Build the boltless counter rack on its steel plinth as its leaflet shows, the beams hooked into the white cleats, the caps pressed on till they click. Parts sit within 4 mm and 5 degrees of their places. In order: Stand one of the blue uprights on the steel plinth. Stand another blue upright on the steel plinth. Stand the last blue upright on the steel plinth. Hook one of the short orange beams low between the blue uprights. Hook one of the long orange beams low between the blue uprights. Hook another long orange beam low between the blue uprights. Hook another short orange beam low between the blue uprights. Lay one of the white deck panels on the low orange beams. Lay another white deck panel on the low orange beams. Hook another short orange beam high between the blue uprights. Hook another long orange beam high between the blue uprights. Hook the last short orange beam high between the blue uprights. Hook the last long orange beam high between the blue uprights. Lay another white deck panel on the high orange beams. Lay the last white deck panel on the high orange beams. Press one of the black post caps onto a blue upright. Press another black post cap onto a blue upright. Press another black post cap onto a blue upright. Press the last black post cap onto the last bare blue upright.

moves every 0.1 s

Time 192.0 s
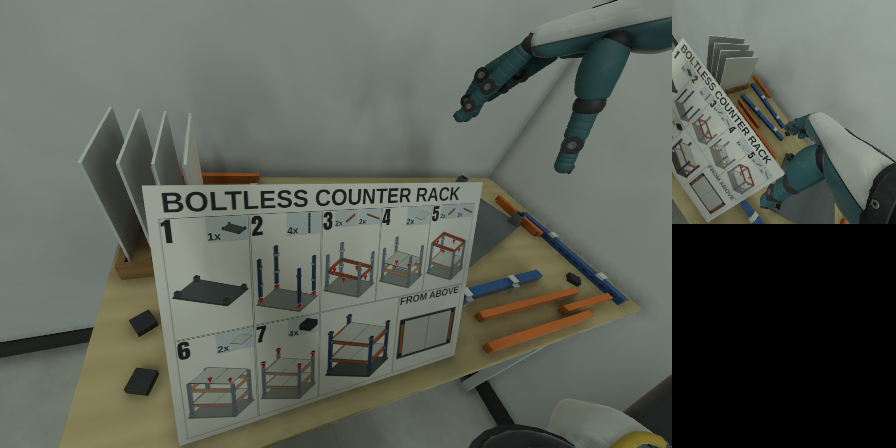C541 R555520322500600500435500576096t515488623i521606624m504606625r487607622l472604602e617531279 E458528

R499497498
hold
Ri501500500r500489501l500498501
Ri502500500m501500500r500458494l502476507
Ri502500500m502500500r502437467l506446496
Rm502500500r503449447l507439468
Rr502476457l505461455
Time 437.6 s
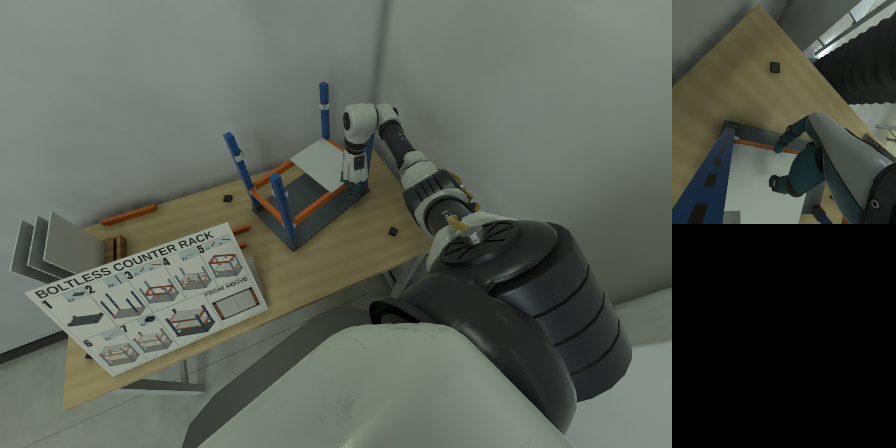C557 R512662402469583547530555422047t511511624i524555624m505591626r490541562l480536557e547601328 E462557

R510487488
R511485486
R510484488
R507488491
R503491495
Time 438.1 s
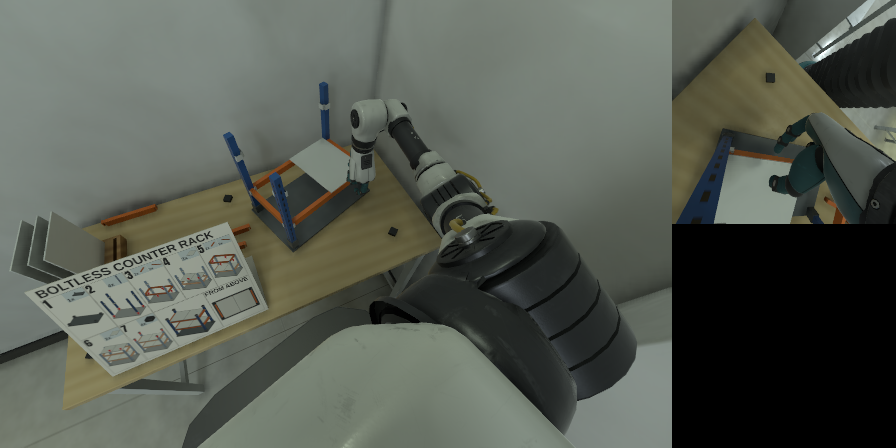C557 R516657398469583547530555423047t511511624i524555624m505591626r490541562l480536557e555601325 E462557

R502495497
hold
hold
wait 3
R496491502501504500500t504514500i500506501m502488500r500499504l499503503
R492482505502509501500
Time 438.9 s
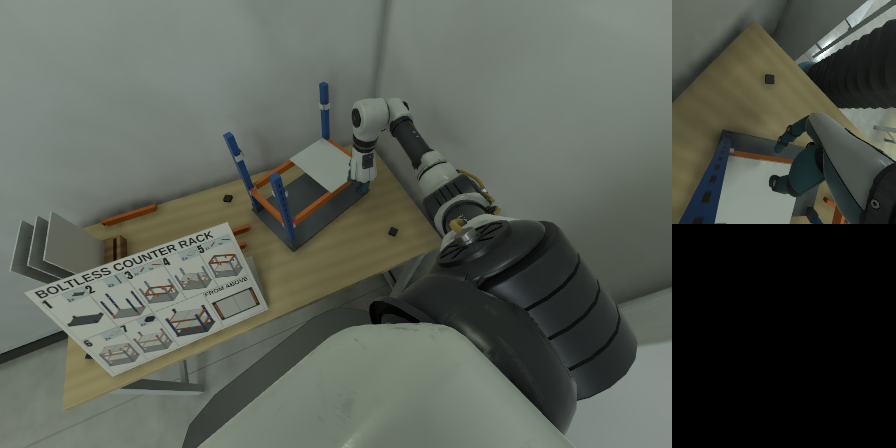C557 R516656398469583547529555422044t512514625i524556624m505589626r490541563l480536557e556601325 E462557

R488472510503515502500t503514500m501488500
R487468511503518502500t501511500m500487500
R485463512503520502500t500504500m500487500
R485462511503520503500t500504500m500487500
R486461510503520504500t500504499i499498500m500498499
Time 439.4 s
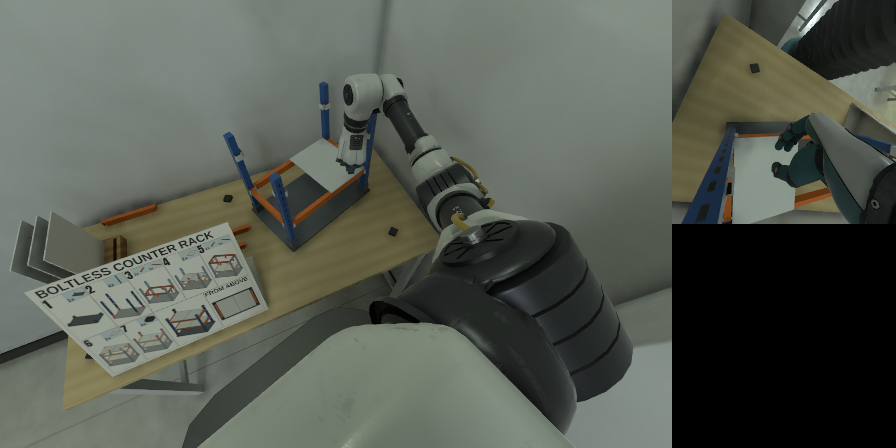C557 R511641404482579558504560420019t515530625i524561625m506567626r491540566l479539560e552597329 E462557

R487461509503521504500t501517495i498493498m500496497r499500498l500501498
R487460508503521504500t500504499i499499500m500497499r499500500l500501500
R487460507502520504500t501509497i499496499m500491498r500500498l500500498
R488460505502520505500t499492502i501505501m500499501r500500501l500500501
R489461504502520506500t500499500i501501500
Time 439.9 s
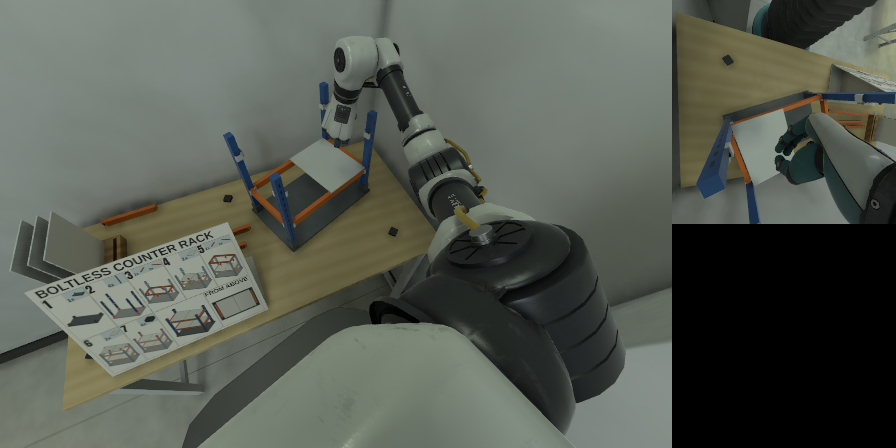C557 R505622408498576565473562426004t516540622i523557624m506560624r490540564l478539558e548592334 E462557

R490461502502520506500t499492503i501504501m500502502r500500502
R491461501501520506500
R491462500501519506500t500496501
R491465500501517506500m500499500
R493472499501514504500
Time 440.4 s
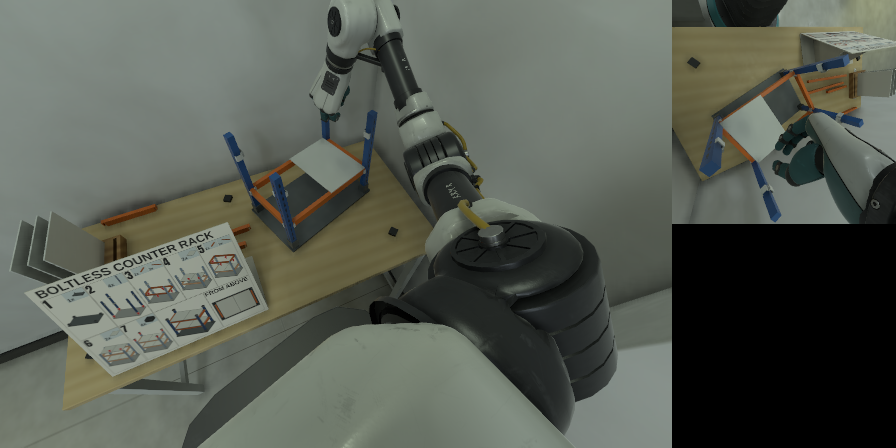C557 R502605410511575565445559441014t515532624i524561625m506562625r490540566l478539560e544587338 E462557

R496480498500510503500
R498488498
R499493499501502501500
R500497499
hold
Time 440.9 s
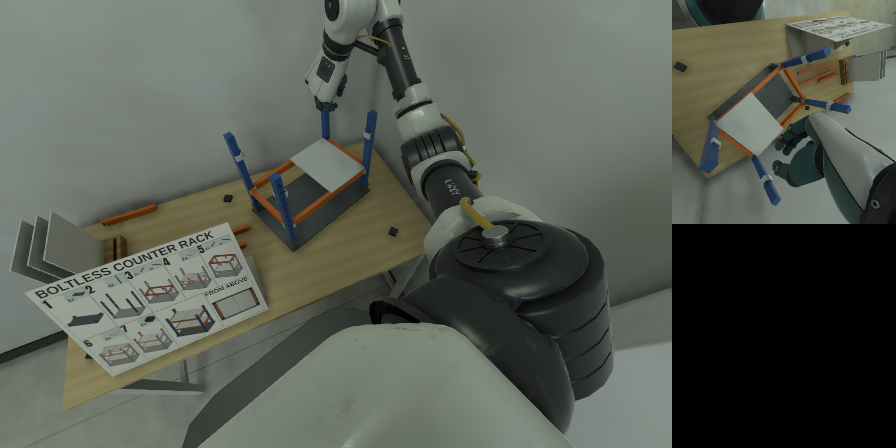C557 R501600410515575564438558447014t515532624i524561625m506561625r490540566l478539560e543585339 E462557

R500498498500500500500
hold
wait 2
B502502503
B508509513
B516518527
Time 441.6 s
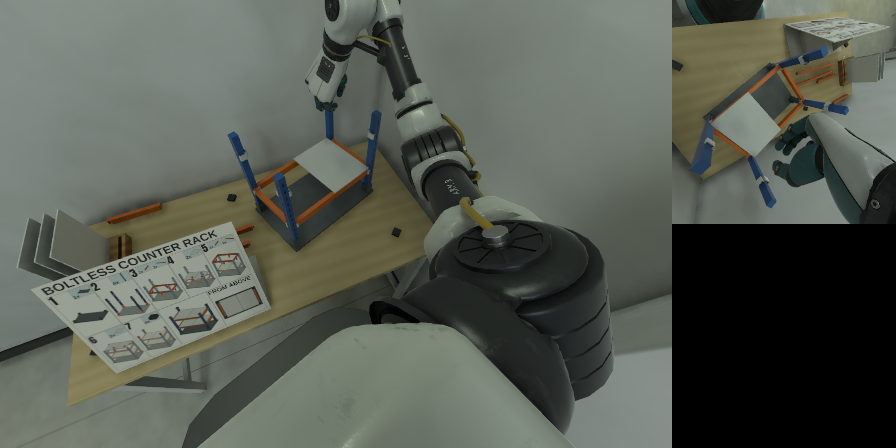C557 R500600410515576564438557447014t515532624i524561625m506561625r490540566l478539560e541585339 E462557

B524528542
B531537555
B537544564
B541549571
B543552576
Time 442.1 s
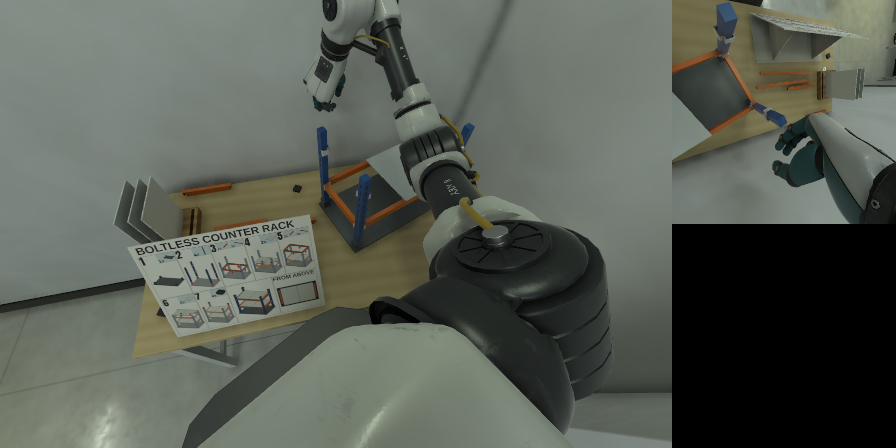C557 R500600409515576564438558446014t515532624i524561625m506561625r490540566l478539560e549585336 E462557

B542553577
B541551574
B537546567
B533539558
B527531547
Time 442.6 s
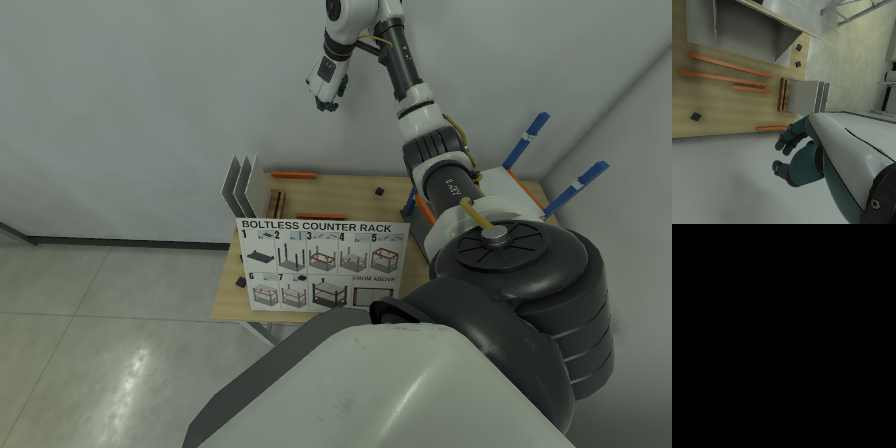C557 R502600409515575564438558447014t515532624i524561625m506561625r490540566l478539560e550585337 E462557

B519521532
B510511517
hold
hold
hold
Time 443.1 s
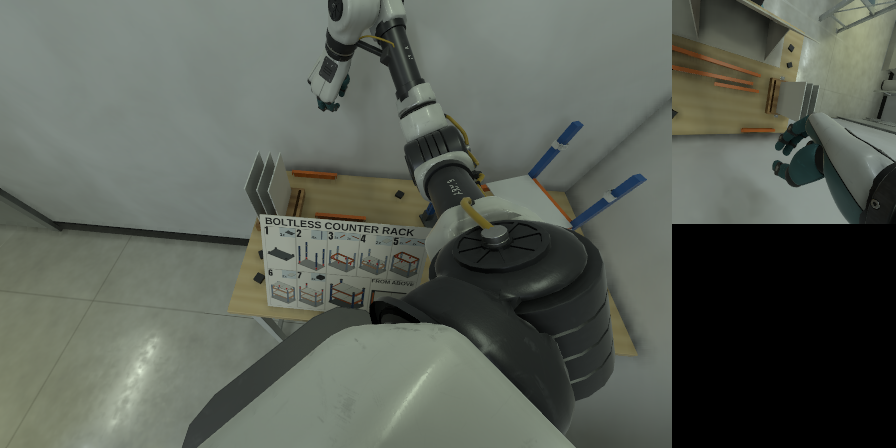C557 R502600410515575564438557447014t515532624i524561625m506561625r490540566l478539560e544585339 E462557

hold
hold
hold
hold
hold
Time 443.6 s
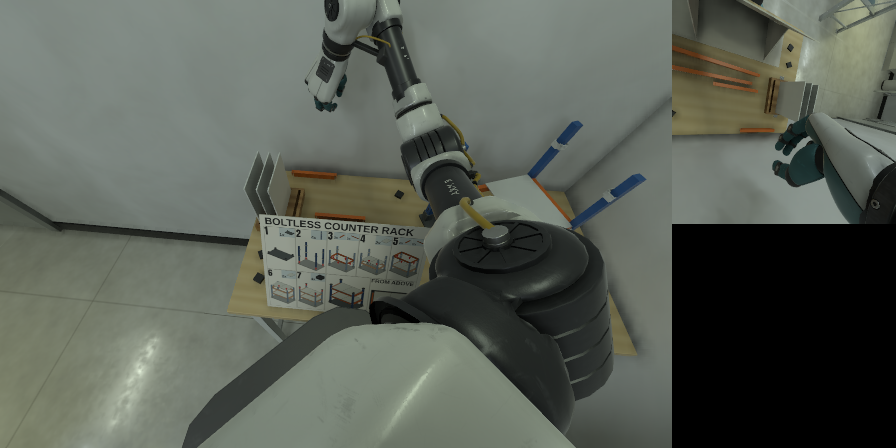C557 R501600410515576564438558446014t515532624i524561625m506561625r490540566l478539560e544585339 E462557

hold
hold
R499499498
R493503498499504502500
R488508497497508504500
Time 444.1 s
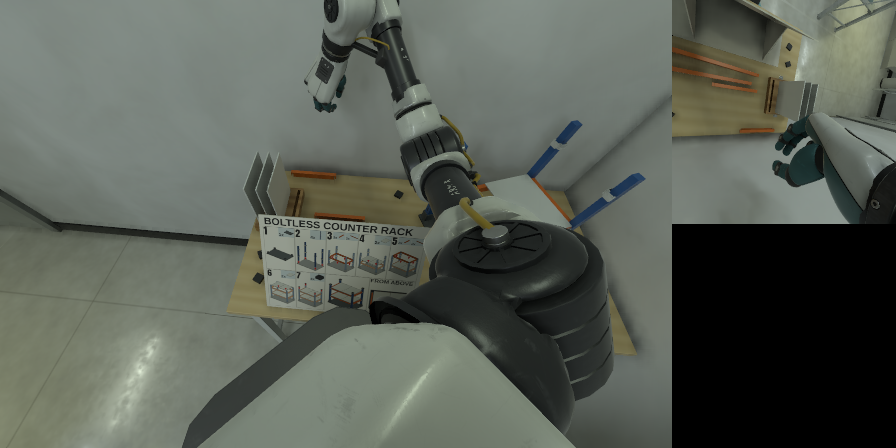C557 R500600410515576563437557447014t515532624i524561625m506561625r490540566l478539560e543585339 E462557

R481514496496512507500
R478517496495514508500
R475519495494516509500
R474519494493516510500
R473520492492517510500
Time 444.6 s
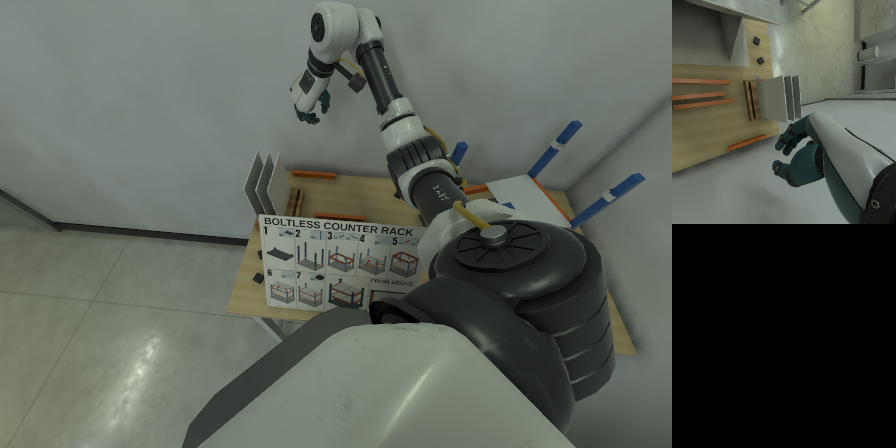C557 R488611407518585550417541461014t515532624i524561625m506561625r490540566l478539560e537589337 E462557

R473520491492517509500
R473519491492517509500
R472519491491516509500
R473518490491516509500
R473518489491516509500
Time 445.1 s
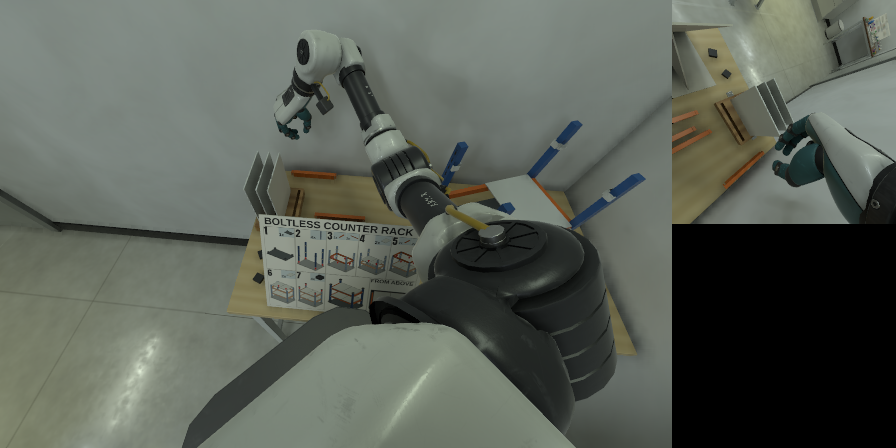C557 R475621403517593531405523482014t515532624i524561625m506561625r490540566l478539560e531593335 E462557

R473517488491516508500
R473517488490516508500
R472517488490516508500
R473516487490516508500
R474514487490515507500
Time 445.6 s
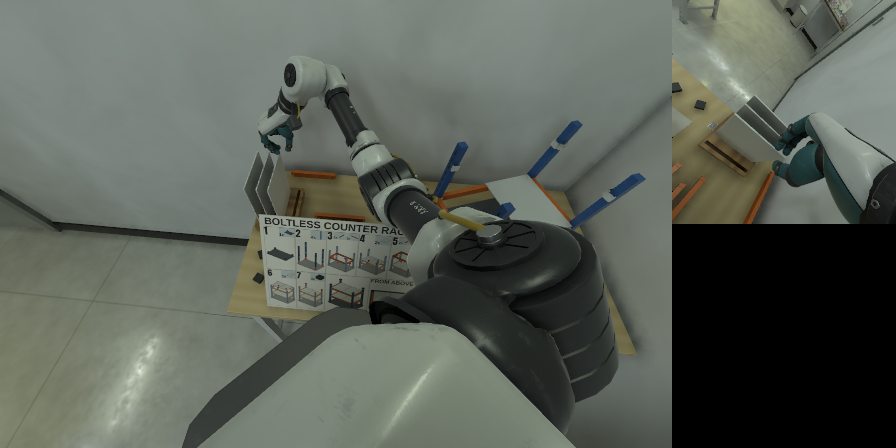C557 R462630397510599511401509505014t515532624i524561625m506561625r490540566l478539560e525597332 E462557

R477512488491514506500
R481510490492511505500
R487507492495507504500
R493503495497504502500
R497500497
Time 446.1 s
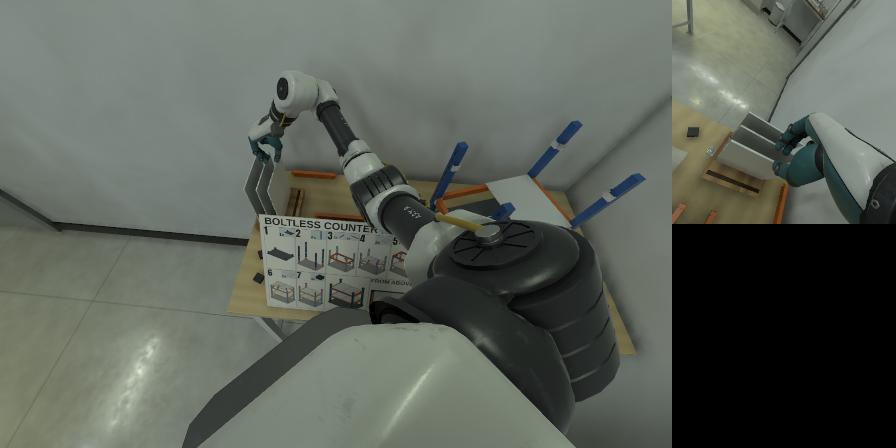C557 R455635393505600500402505519014t515532624i524561625m506561625r490540566l478539560e522599330 E462557

hold
hold
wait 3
R500508498
R499516498
R499522498
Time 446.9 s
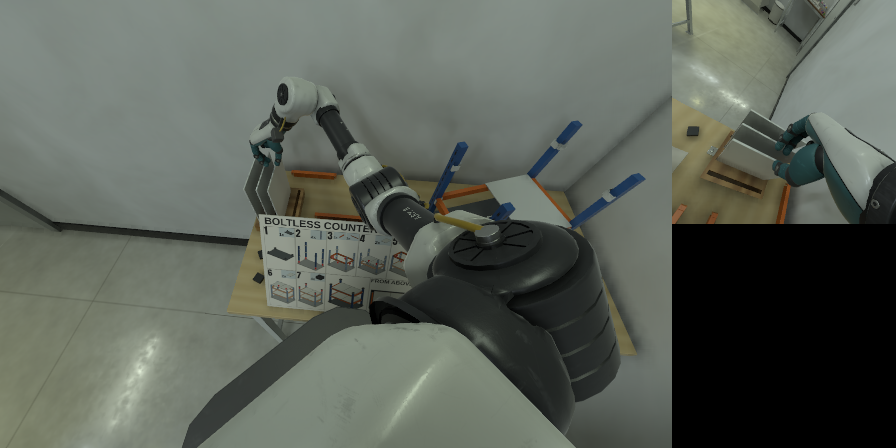C557 R455639393505600500402505519014t515532624i524561625m506561625r490540566l478539560e521600329 E462557

R499519499
R500516499
R500514498
R500510498
R500509498
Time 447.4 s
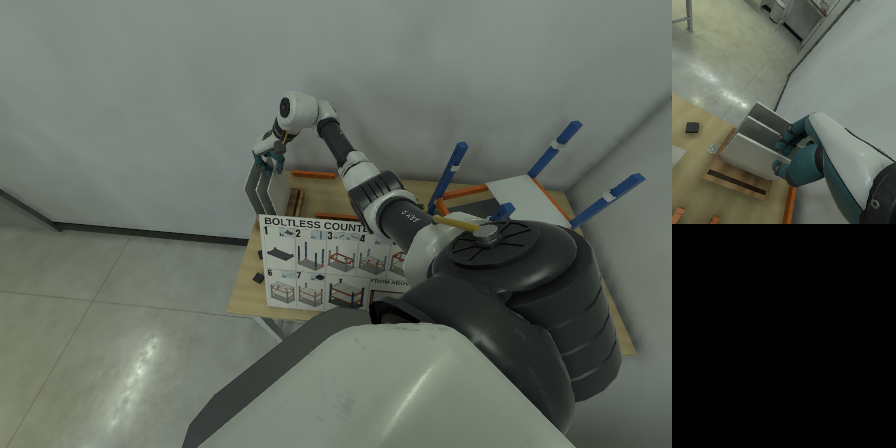C557 R455647394505600500402505519014t515532624i524561625m506561625r490540566l478539560e521601328 E462557

R500505499
R500503498
hold
Rm500501500
R499499499
Rm500502500
hold
Rm500503501
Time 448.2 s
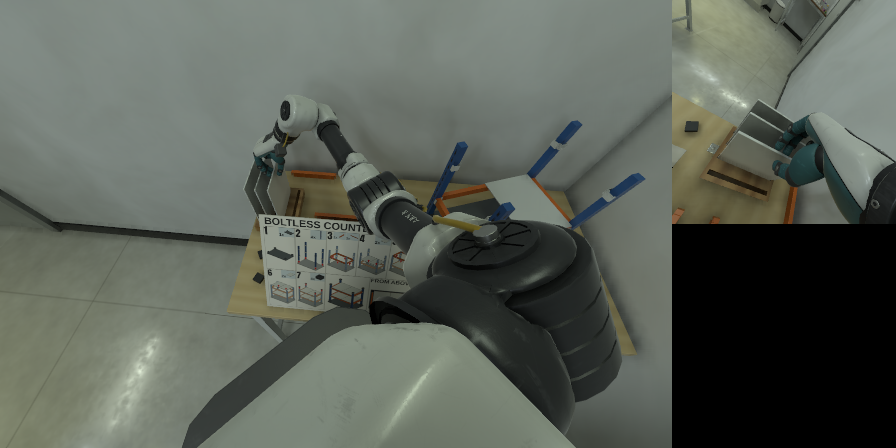C557 R454648394504600500402504519013t515532624i524561625m506560624r490540566l478539560e520602328 E462557

hold
Rm500504501
Rm500504501
Rt500504500i500495500m500497501
hold
Rt500504500i500495500m500496501
Rt500504500i500495500m500495500
R501498498500500501500t500504500i500495500m500499500
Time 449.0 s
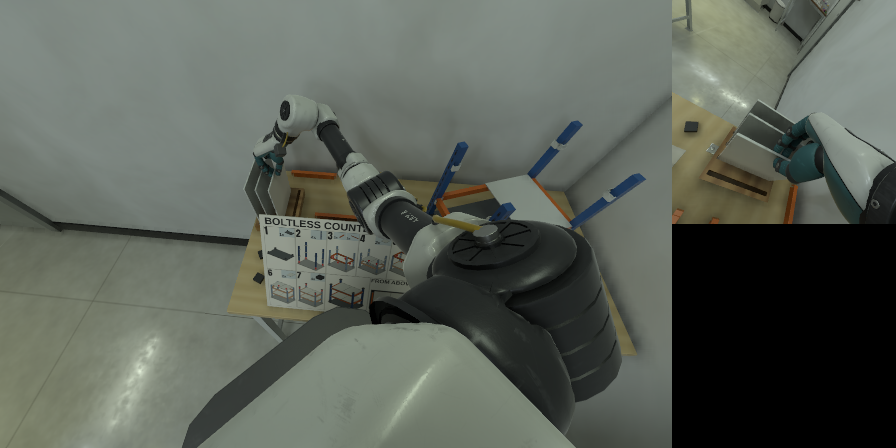C557 R454648394504600500402504519004t515536625i524554626m506556626r490540566l478539560e521601328 E462557

Rt500501500i500497500m500499500
Rt501508497i499497498m500496497r500500499l501500499
Rt501509497m500495498r500500497l501500498
Rt501512496i499496498m500493497l501500497
Ri499495499r500500497
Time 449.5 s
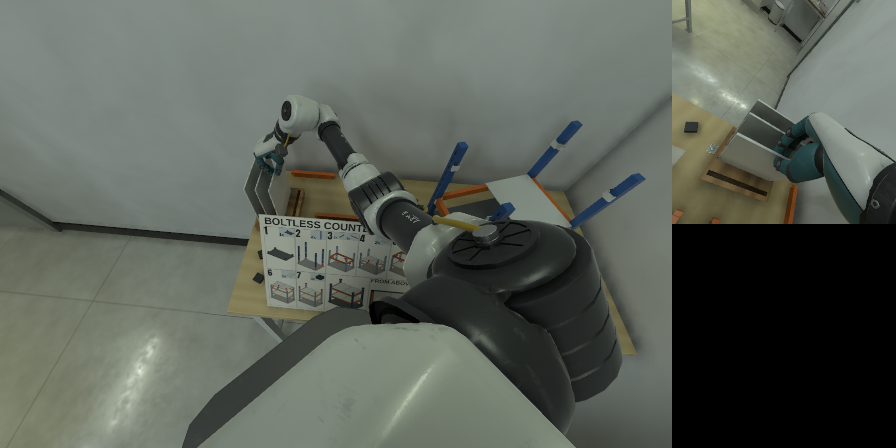C557 R455648394504600500402504519001t515537624i523552625m507555625r490540564l479539557e521602328 E462557

Rt501513496m499492497r500500497l500500498
Rt501514495i499495498l500500498
Rt501516495m499491496r500501498l500501498
Ri499495498l502498500
Rt502516494
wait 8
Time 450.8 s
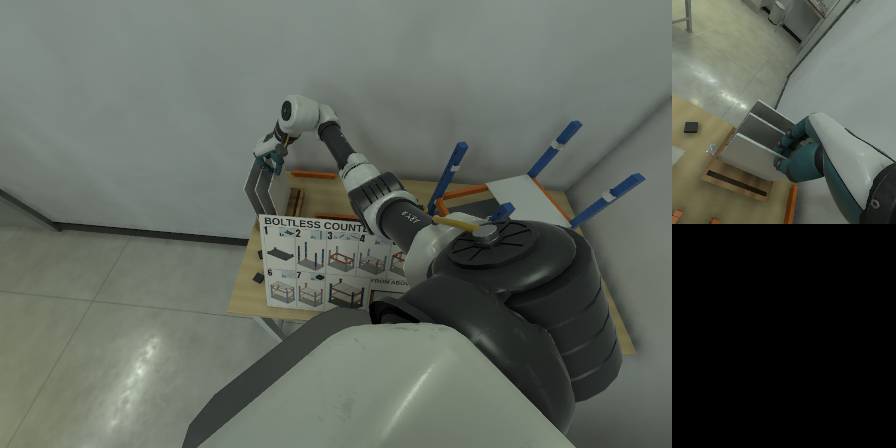C557 R455648394503600500402503519001t515538624i524551625m507555626r490541561l480538556e521602328 E462557

R500491498
R500483498
R499473499
R499468499
R499470499
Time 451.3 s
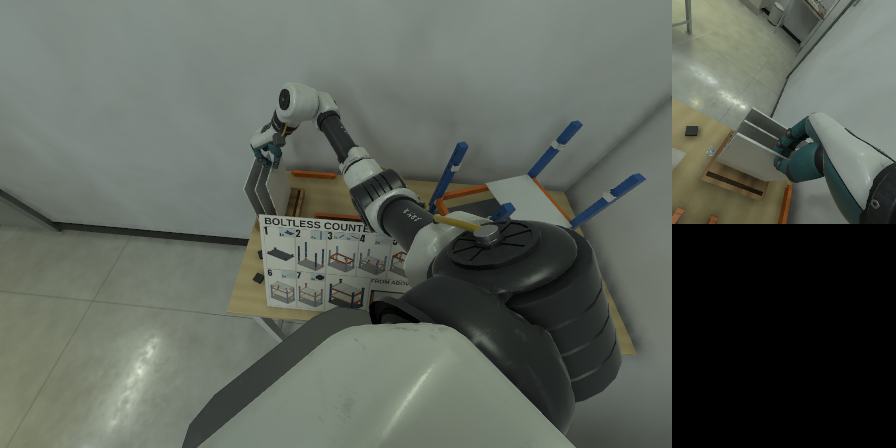C557 R454640393503600500402503519000t515538624i524552625m507555626r490541561l480538556e522601328 E462557

R500476499500500499500
R500485499l500499500
R500491499
Ri498493497
R500496498
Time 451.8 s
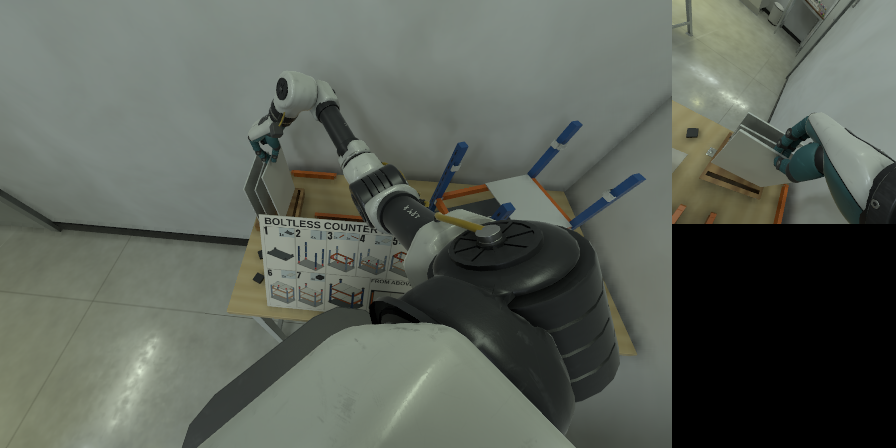C557 R455635394504600500402504519000t516539624i524552625m507553625r490541560l480537556e521599330 E462557

Rm499494497
hold
hold
R499486495499499500500
R498472492497498500500
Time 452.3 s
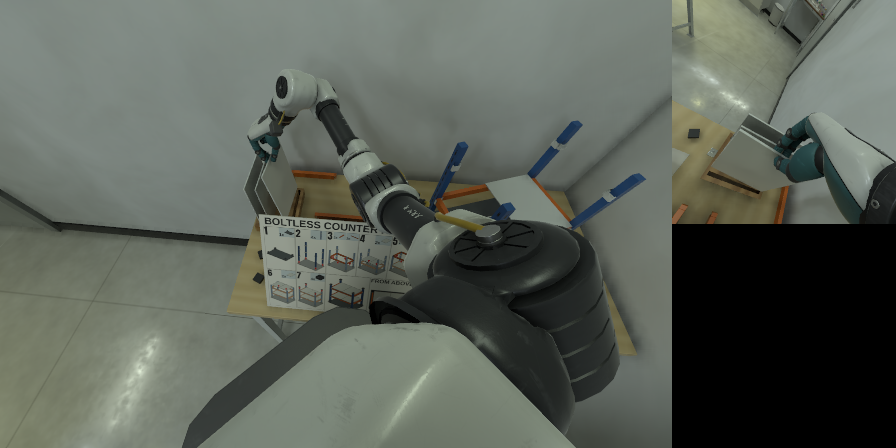C557 R454632393504600499402504518000t516539624i524552625m506553625r490541560l480537556e521599330 E462557

R498456488496496499500
R500449484495496498500
R502444481495495498500
R504442480495495498500
R503440482496495498500
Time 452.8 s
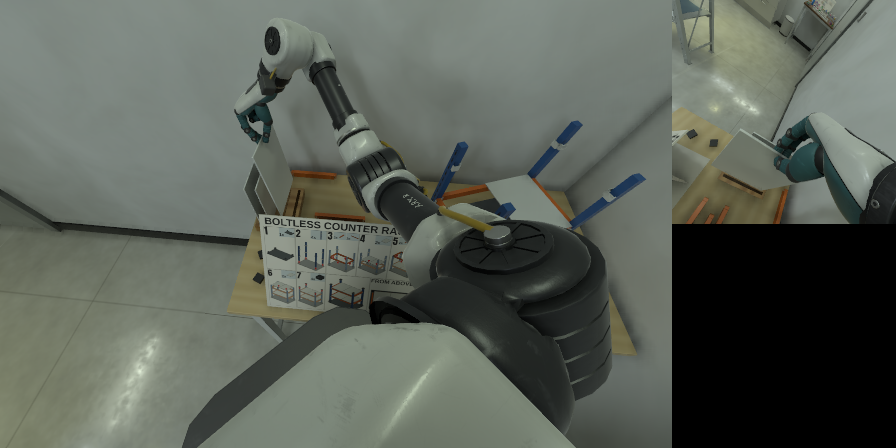C557 R455608385507599492401508510000t516538624i524552625m506553625r490541560l480537556e520593334 E462557

R501439486498495499500
R497439491500496501500
R494438495502496503500
R492438497504496504500
R491438498505496505500
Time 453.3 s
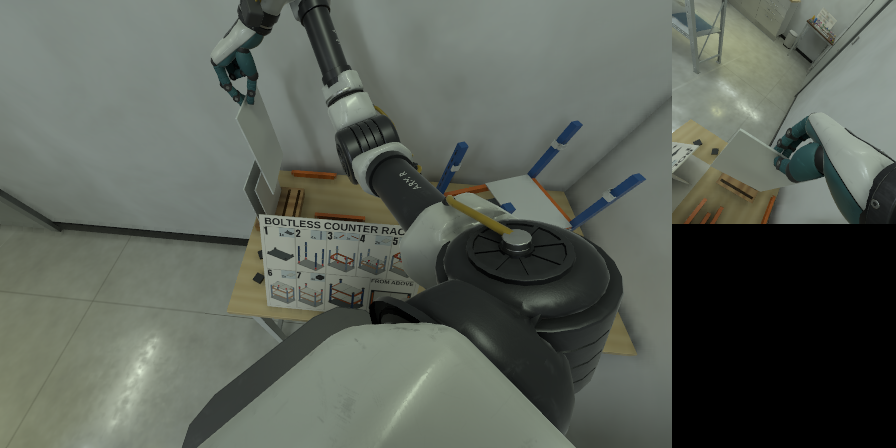C557 R454583383505600494400505504000t516538624i524552625m506553625r490541560l480537556e514580339 E462557

R492442498505497505500
R494448497504497505500
R496459496504498504500
R497470496503498503500
R498482497
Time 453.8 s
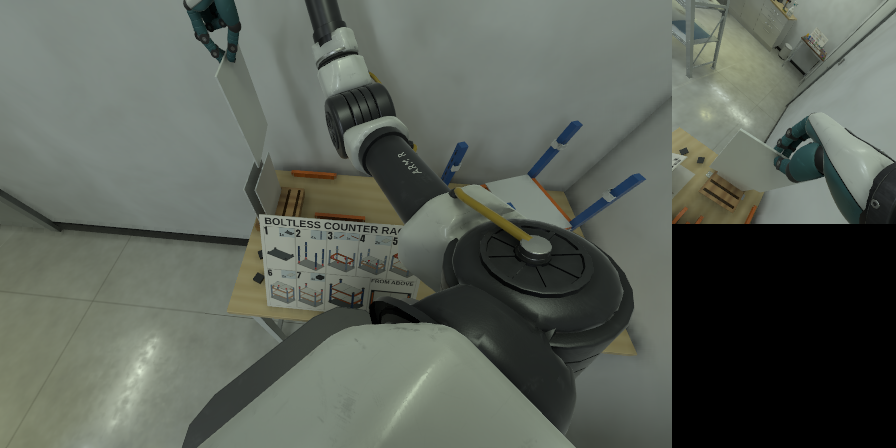C557 R451560382497600501400497499000t515539624i524552625m506553625r490541560l480537556e510568342 E462557

R499490498
hold
hold
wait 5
R500498497
hold
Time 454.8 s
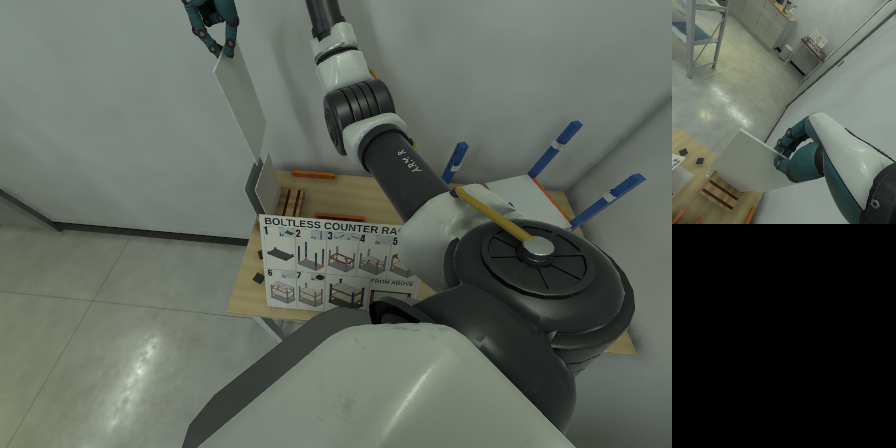C557 R451559382497600501400497499000t516539624i524552625m506553625r490541560l480537556e510566342 E462557

hold
hold
hold
B494499497
B484496491
B471493484
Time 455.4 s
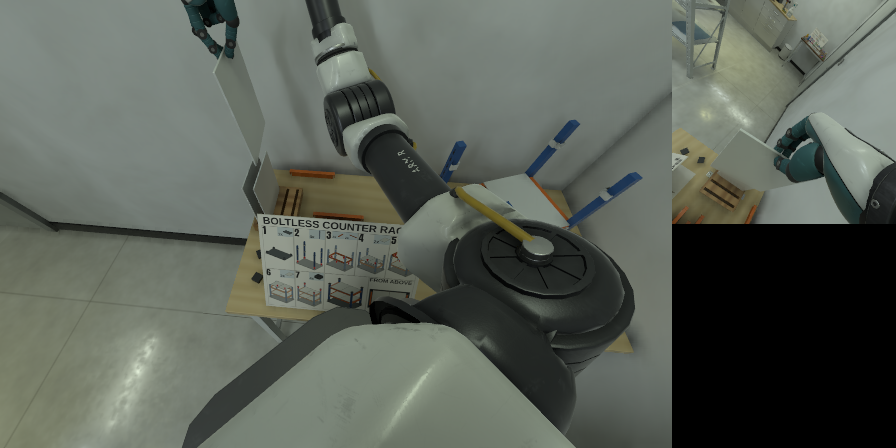C558 R451560382497600501400497499000t516538624i524552625m506553625r490541560l480537556e512567341 E462557

B460491478
B451489473
B444487469
B438486466
B437487465
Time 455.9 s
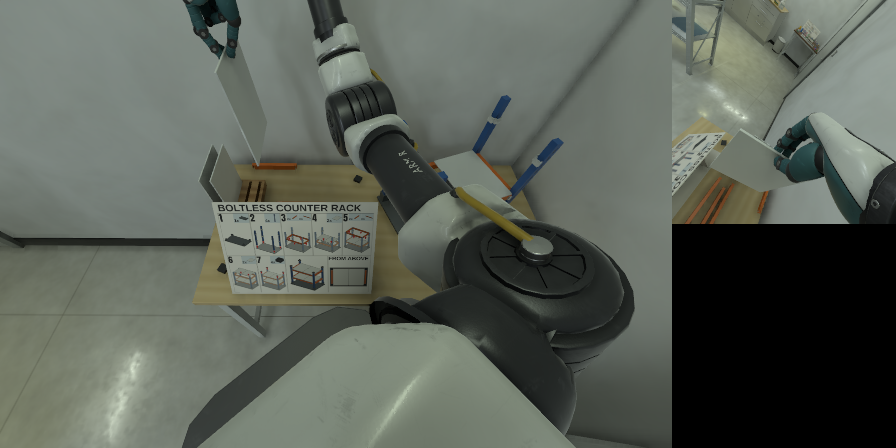C557 R451559381497600501400497499000t516539624i524552625m506553625r490541560l480537556e510567342 E462557

R497498499501500500500 B438487466
B440487467
B446488470
B455490474
B466492480
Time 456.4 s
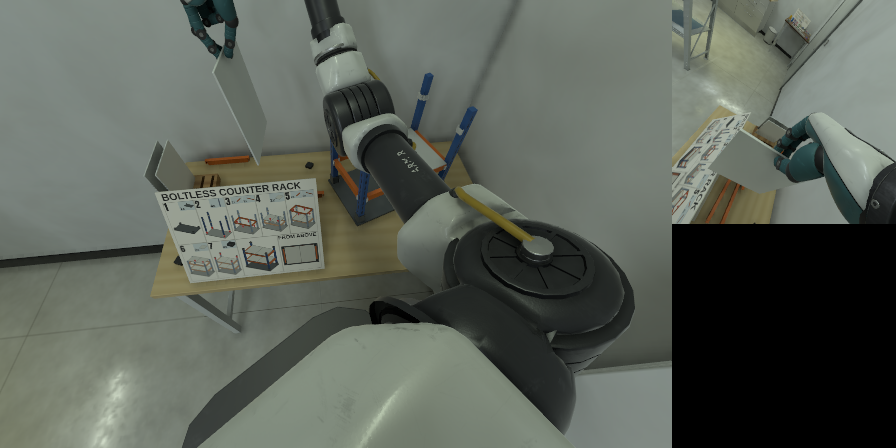C557 R450559383496600502400496499000t516539624i524552625m506553625r490541560l480537556e508567344 E462557

B476494487
B488497494
hold
hold
hold
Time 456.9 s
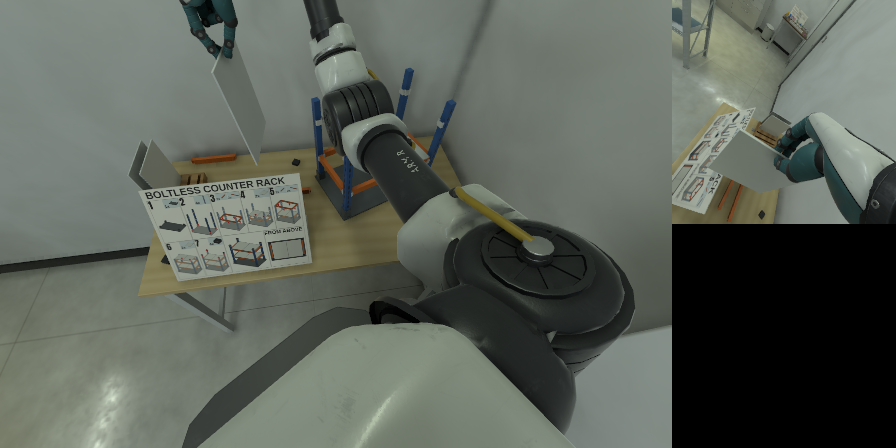C557 R450559382497600502400497499000t516539624i524552625m506553625r490541560l480537556e509566343 E462557

hold
hold
hold
hold
hold
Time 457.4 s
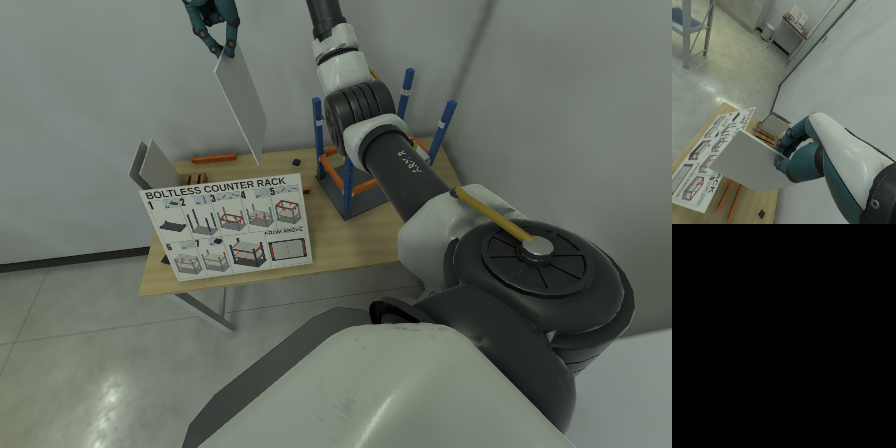C557 R451559382497600502400497499000t516539624i524552625m506553625r490541560l480537556e509567343 E462557

hold
R499498498
R501497498
R508497504501503499500
R517497513502507498500
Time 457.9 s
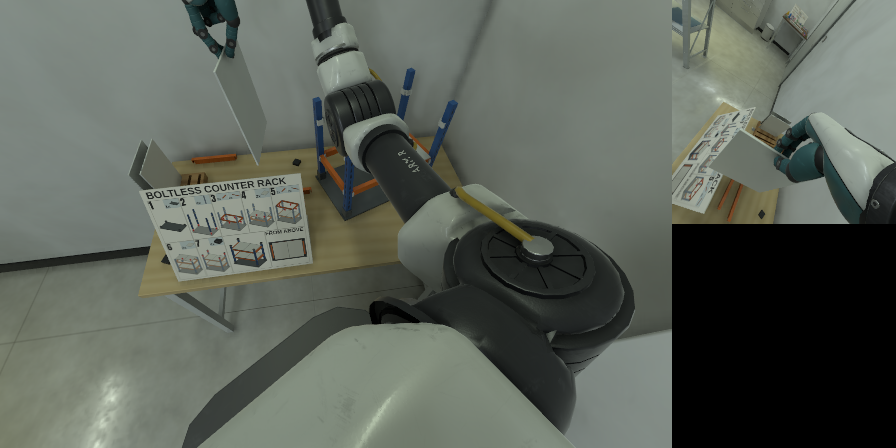C557 R451559383497600502400497500000t516539624i524552625m506553625r490541560l480537556e510567343 E462557

R529496523504511496500
R538496530504514495500
R544495533505516495500
R547494532505517495500
R549494530506517495500
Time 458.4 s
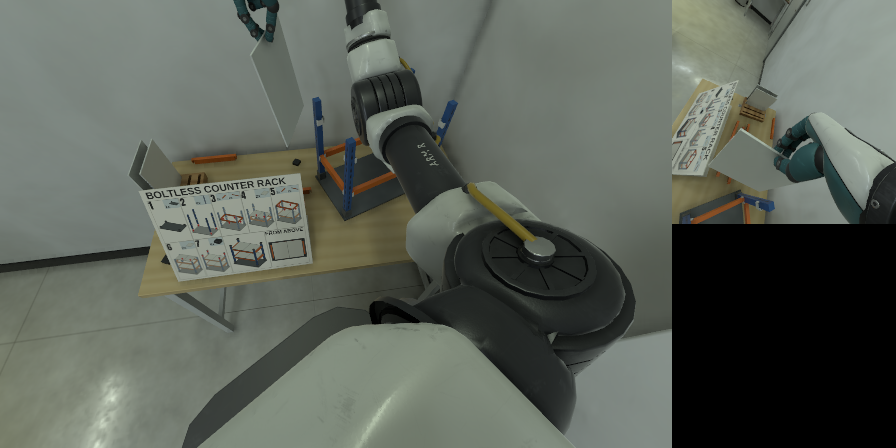C557 R470558398505600508403503523000t516539624i524552625m506553625r490541560l480537556e521564345 E462557

R549495528506516494500
R550500527505514493500
R551505525505511492500
R544518521504504492500
R534532516504496491500
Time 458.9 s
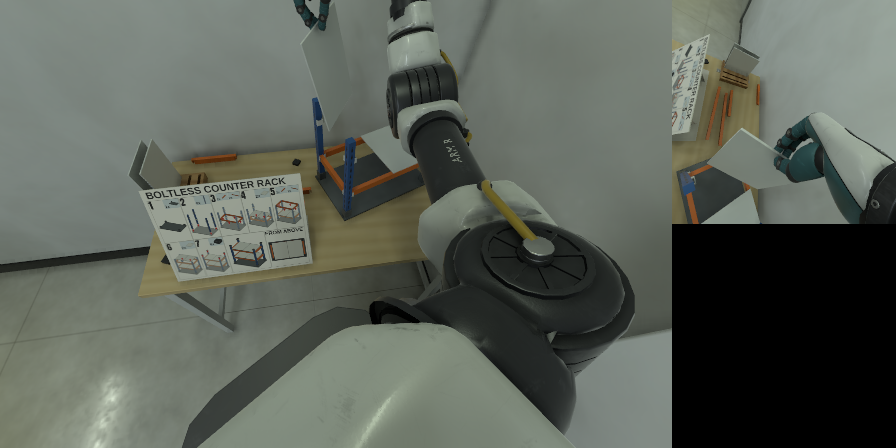C557 R494561411518597514410511543000t516539624i524552625m506553625r490541560l480537556e534563347 E462557

R521544509502488491500
R511549504501483491500
R508549500500482491500
R509546498501481490500
R514540497501482489500
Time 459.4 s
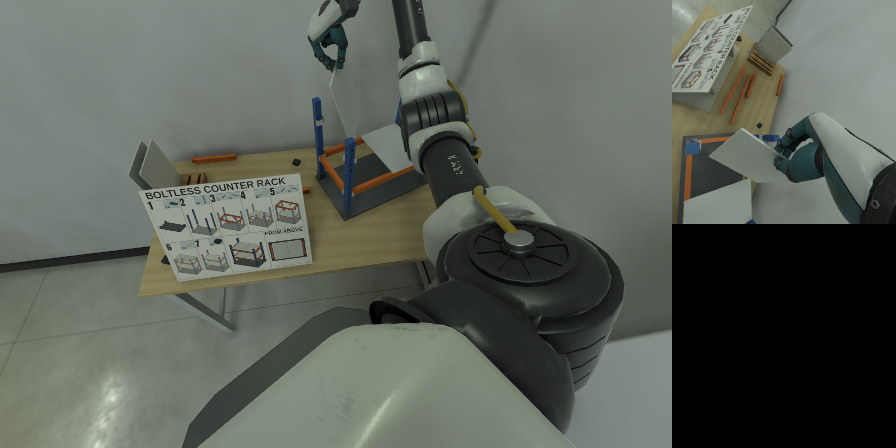C557 R501582415527594520405523522000t516538624i524552625m506553625r490541560l480537556e540573344 E462557

R518535496502483488500
R522531496502483488500
R525527497502483488500
R528524499502483488500
R532522500502483488500
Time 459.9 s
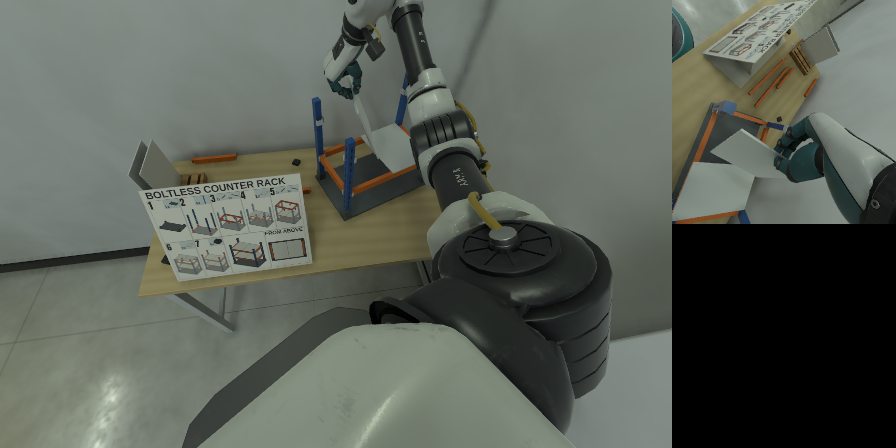C557 R512600415538586534410542493000t516538624i524552625m506553625r490541560l480537556e546579341 E462557

R535520501502482489500
R537518501502482489500
R535516501503482490500
R531514501504482491500
R526512501505481492500
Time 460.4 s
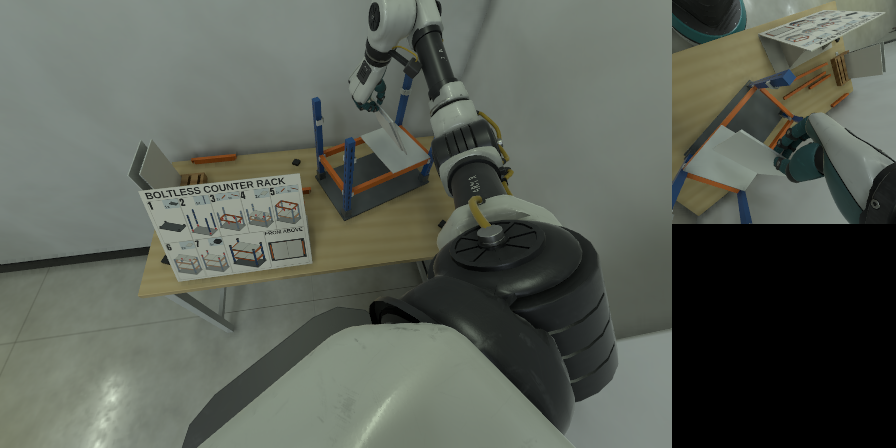C557 R529609417539578549424558470000t516538624i524552625m506553625r490541560l480537556e557581337 E462557

R522511501505481493500
R518510501506481494500
R514508500506481495500
R511507500507480495500
R509506499507480495500
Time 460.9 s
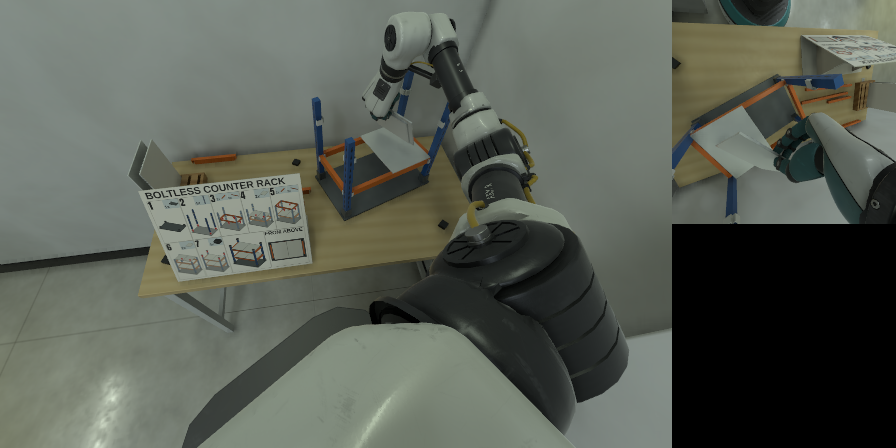C557 R537615419527569567443568454000t515538624i524552625m506553625r490541560l480537556e566582332 E462557

R508505498507481495500
R507504497507481495500
R506503497506481495500
R504503496506480496500
R502503496506480495500
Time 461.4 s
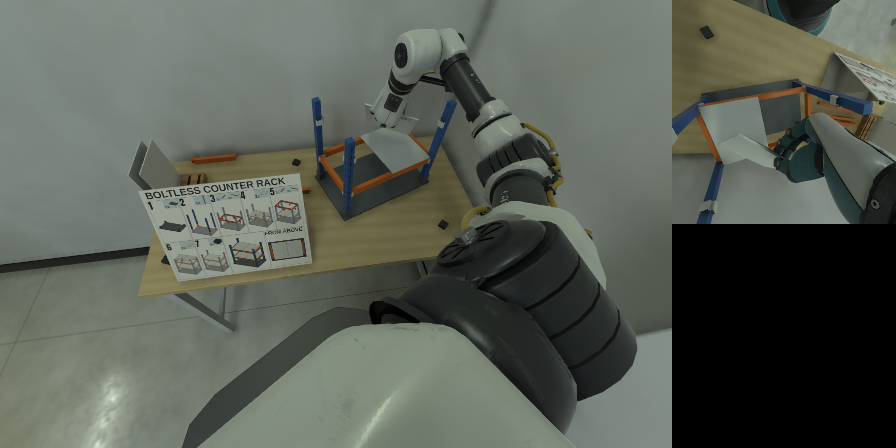C557 R540618419508560580465577446000t515538624i524552625m506553625r490541560l480537556e575581328 E462557

R501503495506480495500
R499502494506480495500
R499501493506480495500
R498502492506480495500
R497501492505481495500
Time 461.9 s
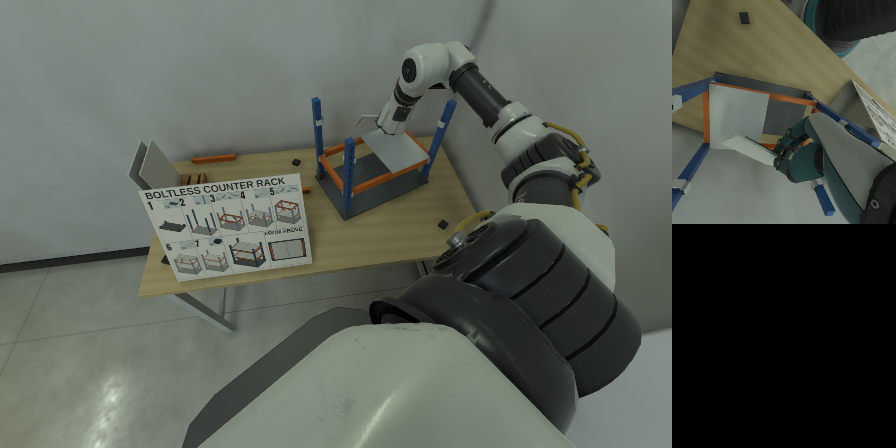C557 R539619417485552584490584446000t515537624i524552625m506553625r490541560l480537556e583577324 E462557

R495501491505481495500
R493501491505480495500
R493502490505481496500
R493502490505482496500
R494501491504486497500
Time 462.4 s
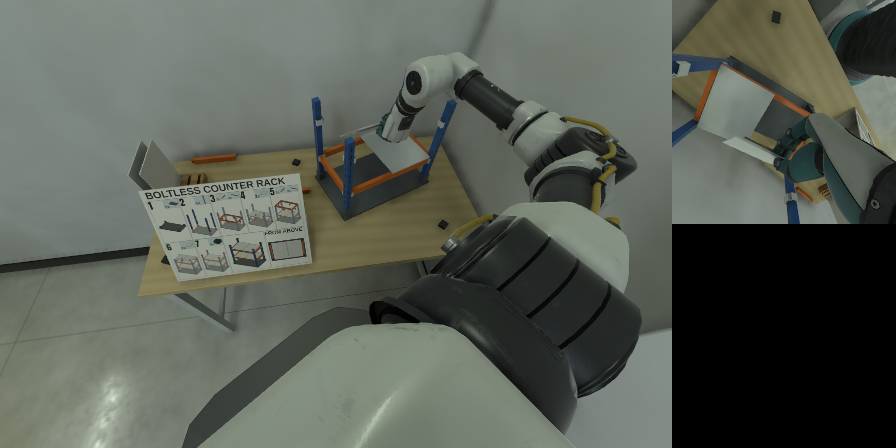C557 R535621413463548580513588453000t515537624i524552625m506553625r490541560l480537556e589572321 E462557

R495500493503490498500
R497499495501494499500
R498498497501497499500
hold
hold
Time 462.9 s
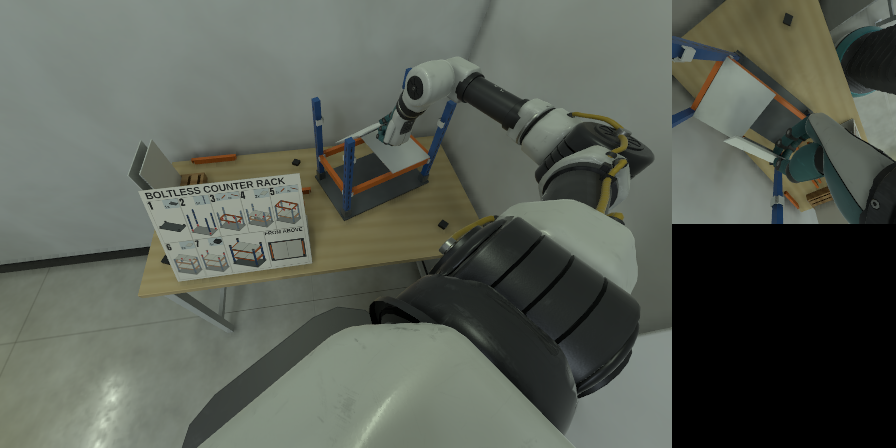C557 R534622411456547577520588457000t515537624i524552625m506553625r490541560l480537556e590570320 E462557

hold
hold
hold
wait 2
R499498500
hold
